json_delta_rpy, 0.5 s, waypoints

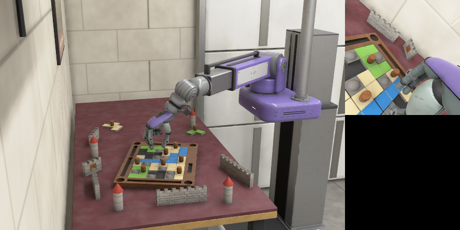R 654 369 84, 1 -1 -100, 100 -3 1, 29, tips 15 25 122, 24 70 123, 6 70 123, -9 32 78, -18 33 70. Base. Camera 924 1763 672, -22 -92 -32, -97 23 -1

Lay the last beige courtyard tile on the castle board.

{"arm": {"position": {"x": 52.6, "y": -189.5, "z": 15.6}, "rotation": {"roll": 0.2, "pitch": 0.3, "yaw": 23.1}, "thumb": {"thumb_x": 0.1, "thumb_y": -0.1, "thumb_z": 0.0}, "index": {"index_x": -0.1, "index_y": -0.6, "index_z": 0.0}, "middle": {"middle_x": 0.0, "middle_y": 0.1, "middle_z": 0.0}, "ring": {"ring_x": 0.0, "ring_y": -0.2, "ring_z": -0.5}, "little": {"little_x": 0.2, "little_y": 0.3, "little_z": 0.7}}, "base": {"forward": 0.0, "left": 0.1, "turn_left": 0.0}}
